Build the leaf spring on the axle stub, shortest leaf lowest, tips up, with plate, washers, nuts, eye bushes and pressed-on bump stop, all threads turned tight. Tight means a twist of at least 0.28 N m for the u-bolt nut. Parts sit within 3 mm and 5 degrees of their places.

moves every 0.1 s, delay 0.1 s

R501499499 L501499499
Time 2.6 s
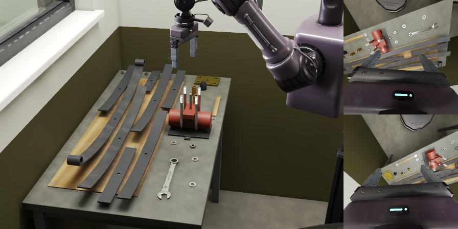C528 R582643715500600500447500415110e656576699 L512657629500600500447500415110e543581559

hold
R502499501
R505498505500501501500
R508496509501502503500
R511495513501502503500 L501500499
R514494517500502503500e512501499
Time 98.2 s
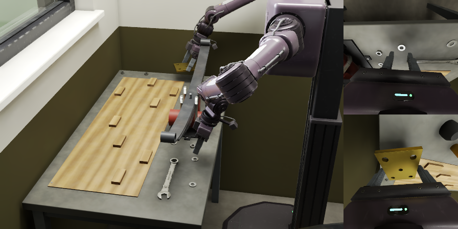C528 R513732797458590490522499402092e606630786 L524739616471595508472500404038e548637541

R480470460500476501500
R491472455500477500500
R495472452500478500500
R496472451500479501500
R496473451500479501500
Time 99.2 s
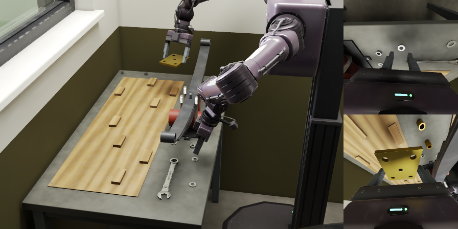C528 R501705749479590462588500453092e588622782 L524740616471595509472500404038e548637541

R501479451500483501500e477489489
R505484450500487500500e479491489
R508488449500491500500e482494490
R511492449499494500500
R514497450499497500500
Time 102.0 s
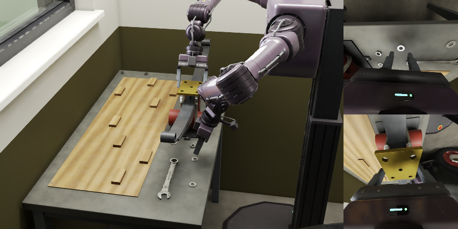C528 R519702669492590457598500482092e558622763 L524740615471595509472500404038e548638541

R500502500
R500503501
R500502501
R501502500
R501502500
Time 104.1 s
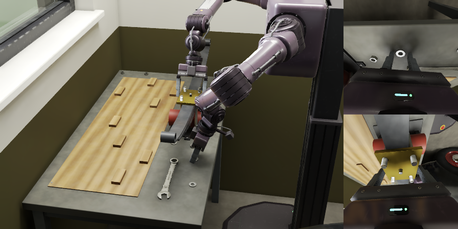C528 R518712669491590457598500480092e557627762 L521750616470595509472500404038e544641544

R501501500500500500512 L500502501500500500462
hold
hold
hold
hold
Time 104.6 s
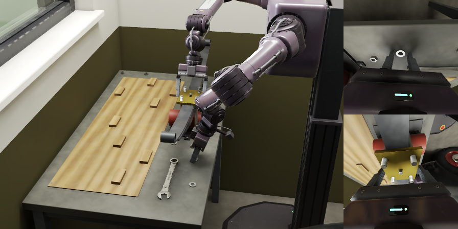C528 R518712669491590457598500480100e557627762 L521750616470595509472500404031e544641544

hold
hold
hold
R501486500 L502493500
R503474502500500500483 L505483500
R512471510 L508475501500501500500
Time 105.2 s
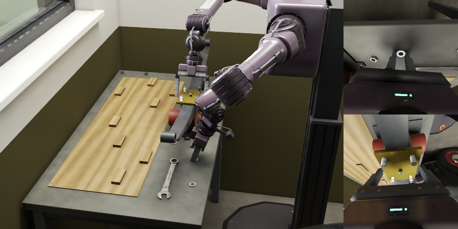C528 R518711669492590457598500480104e557626762 L521749616470595509472500404023e545641544

R523477520500500500460 L513474505500503500500
R531488529500500500460e532492526 L516482522500510500500
R536502534500500500460 L517492537499517500500
R534516531500502500464 L515490544499521500500e470504531
R530528526500504500500 L513481543500521500500e472497530
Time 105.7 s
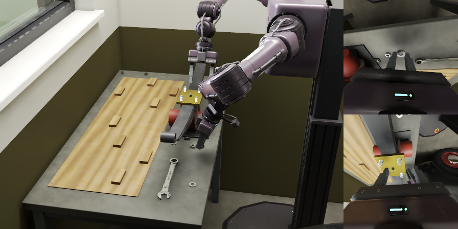C528 R531702681491590457598500480059e571622774 L527739625472595513458500409023e542639546

R522538516499507500500 L510470537500520500500e476490526
R514544506499511501500 L508462530500519500500e482485522
R507542502499520502500 L505458525500518500500e486481518
R502535503498528502500 L504456522500517500500e488477515
R499526505498532502500 L502456522500516500500e489476514
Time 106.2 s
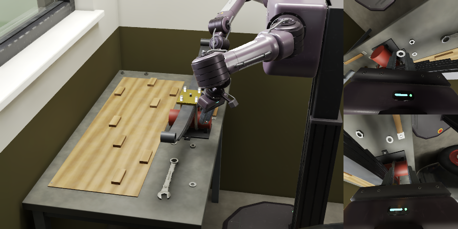C528 R540722689481589458592501461038e583632780 L531722644478595522427500431023e530634559

R499520506498533503500 L498458523500514500500e492477515
R499516507498532504500 L490466524500512500500e492480516
R498514507498532503500 L483476523500508500500
R498512507498532503500 L483490518501504500500
R498511507499532503500e492519492 L487502511
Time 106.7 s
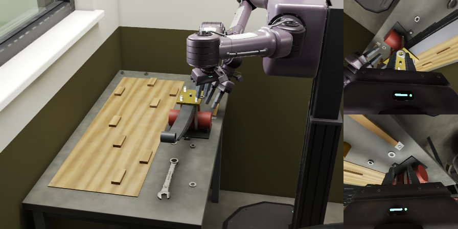C528 R539734692456586474553502415038e587643780 L527703657485595527413500451023e525622567

R500510507499531503500e490519490 L494505504
R500508506498529503500e491519490
R501507506499523503500 L501500499
R501504504499516502500
R501502502500508501500
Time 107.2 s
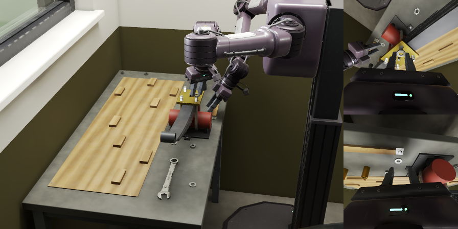C528 R538739696445583500500500400038e583652775 L523703660485595528413500452023e524623569

hold
R501500500500500500500
hold
hold
hold
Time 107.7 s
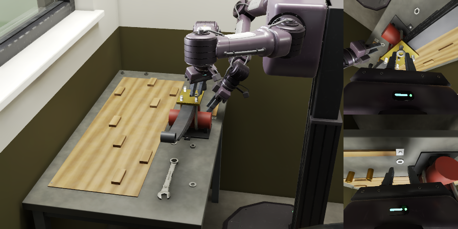C528 R538740697444583504493500400038e583654774 L523703660485595528413500452023e524623569

hold
hold
R501500499 L501499500
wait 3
L501501499
L501503499
L501505499
L501505500
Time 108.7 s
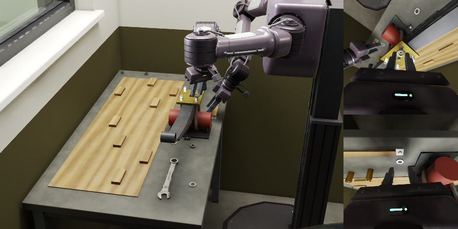C528 R538740697444583504493500400038e583655774 L523704660485595528413500452023e524623569

L501505500
R502500500 L501505499
L501505499
L501505499
L501505500
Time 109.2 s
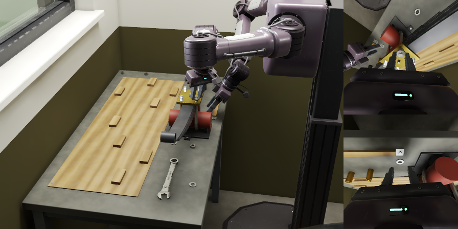C528 R538740697444583504493500400038e583654774 L523707660485595528413500452023e524625569

L501505500
L501505500
L501503499
hold
hold
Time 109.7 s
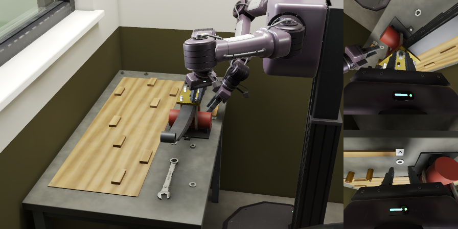C528 R538740697444583504493500400038e583654774 L523710660485595528413500452023e524627570

R500501500
R497508501
R493514502
R491516502
R491515501
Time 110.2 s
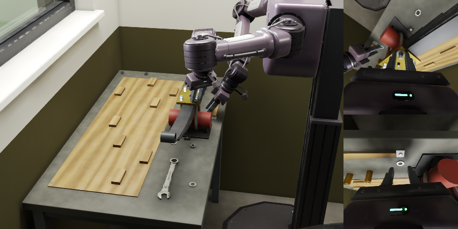C528 R536743697444583504493500400038e582656773 L523710660485595528413500452023e524627570

R493512500
R495509500
Re495500497
R499501500
R499501500500500500462 L501500500499500500513
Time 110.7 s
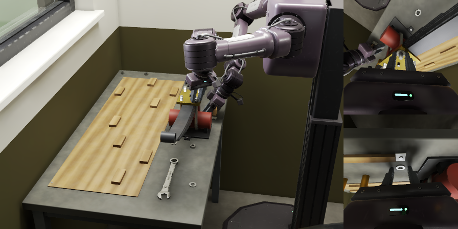C528 R533749698444583504493500400038e580657771 L523710660485595528413500452023e524627570

hold
hold
hold
R500501500500500501500
hold
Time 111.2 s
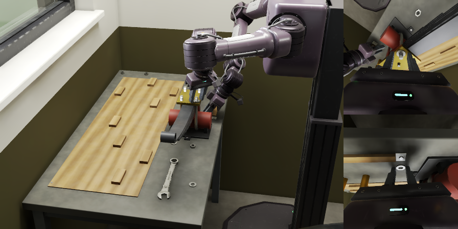C528 R533749698445583504493500400023e580657771 L524710660485595527413500452036e523627570

hold
hold
R504492499 L501488497
R509483498500499500500 L504479493500501500503
R513477496500494500500 L512489480500502500500
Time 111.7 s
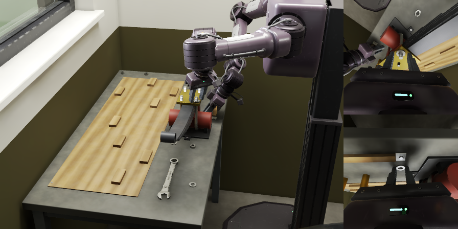C528 R533748698444583504493500400023e580657772 L523708659485595527413500451036e524626570

R516479493500487500500 L519508466500502500500e517505466
R513485490500478500500 L518524462500502500500e521511463
R509492488500471500500e512482511 L513532464500502500500
R507497488500467500500e521489512 L509537467500502500500
R507498488500467500500e520492510 L507539469
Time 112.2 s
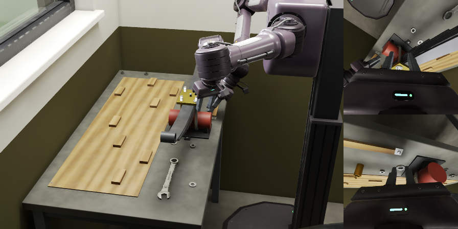C528 R539739694446583486524500403023e584647778 L531714644486595527411500455039e533629554

R507495489500467500500e510487507 L506540470
R506490489500467500500e502483505 L505540470
R502480490500467500500e499480504 L502537466500501500500
R499470492500469500500e497477504 L499532462
R496459497500476500500e499476503 L495524458
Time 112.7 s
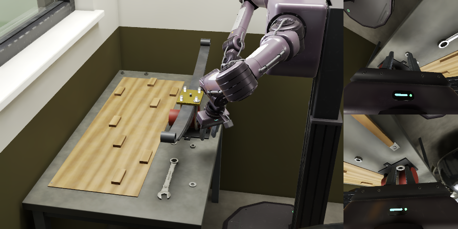C528 R542734688464583457577500436023e590640782 L534736627486595527410500456039e549636540

R493451500500483500500e501475503 L491514455
R489448500500489500500 L488504453
R485450497500492500500 L486498452
R480459489500494499500 L484495453
R476471481500496499500 L483494454
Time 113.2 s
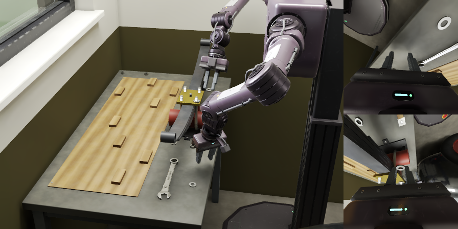C528 R537709687479583448593500464023e590628783 L529743602487595528410500457039e568632529

R479488480500498500500 L483494455
R486501485 L485494457
R495503493 L489494466
R500501499 L493495477
L497497489
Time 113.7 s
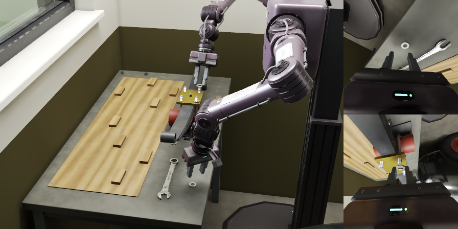C528 R528703678482583447595499467023e577625777 L521740578487595528410500457039e581628526

hold
hold
hold
hold
hold
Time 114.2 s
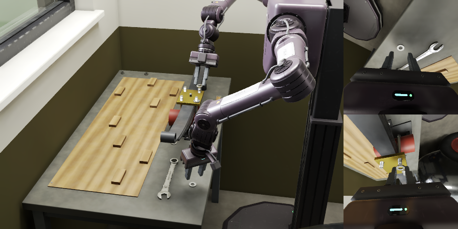C528 R528703678482583447594500467023e577625777 L520739575487595528410500457039e581628526

R502499501
R502498502 L501499502
R501499502
hold
hold
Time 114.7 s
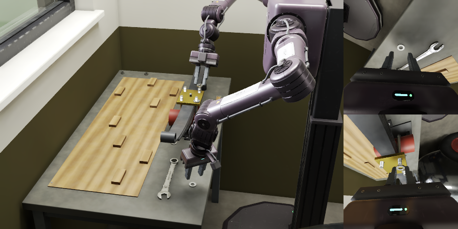C528 R528703679482583447594500467023e577625778 L520739575487595528410500456039e581628526

hold
R501500501
R501503501
R501505501
R501505501
R502505501
R502505500e498500498
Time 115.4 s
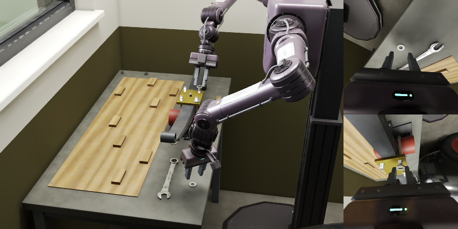C528 R528705679482583447594500467023e577626777 L520739575487595528410500456039e581628526

R502506501e497499499
R501505501
R501505501
R502505501
R502505501
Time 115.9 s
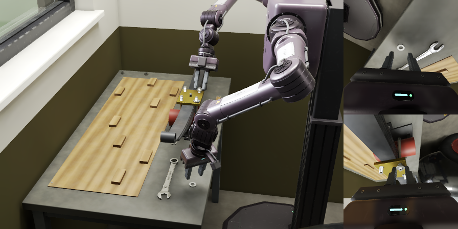C528 R528708678482583447595500467023e576626777 L520739575487595528410500456039e581628526

R501504501
hold
hold
L501500501
L501507503
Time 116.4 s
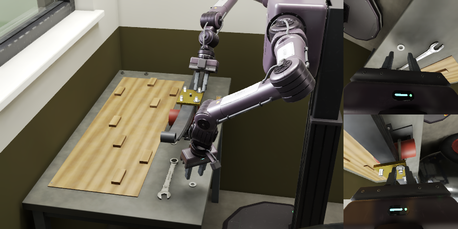C528 R528709679482583447594500467023e576627777 L520739575487595528410500456039e581628526

L500516505
L499519505
L499517505
L499513505
L500509504
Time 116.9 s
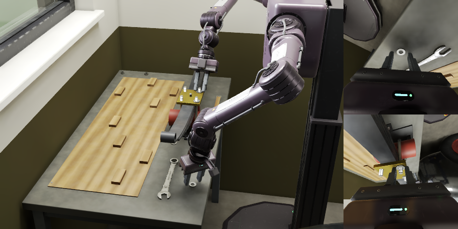C528 R528709678482583447594500467023e576627777 L519748577487595528410500457039e575630527

L500505502
hold
hold
R502500501500500500513 L501501500500500500461
hold
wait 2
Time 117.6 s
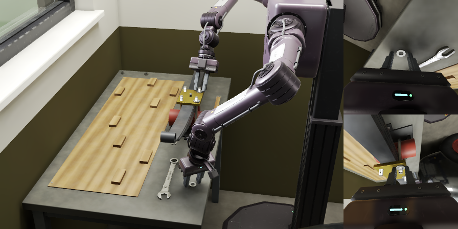C528 R528709679481583447594500467023e576627777 L518750578487595528410500457039e572631528

hold
L502501501
hold
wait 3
R500499500
hold
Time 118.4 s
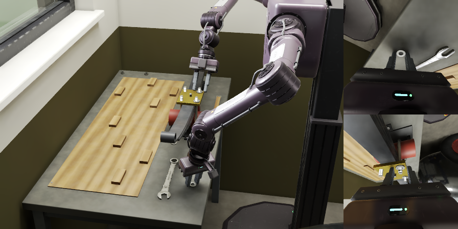C528 R528709679482583447594500467036e576627777 L518750578487595528410500457024e572631528

hold
hold
R500488502500499500500 L502491499
R498478505500496500500 L504481497
R489483515501487500500 L505472496
R480493527503477500497 L508469499500502500500
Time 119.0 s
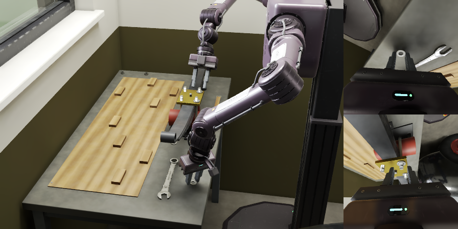C528 R527705679483583447595500470036e577625777 L519746577487595528410500456024e576630527

R474501533503471500500e479486488 L514468512500505500500e521497496
R473505534503469500500e471485481 L519469525500507500500e517499498
R476509533503469501500e467486476 L520469532500509500500e509500499
R480513531503470501500 L520469536500512500500
R485522528503470501500 L515471540500516500500
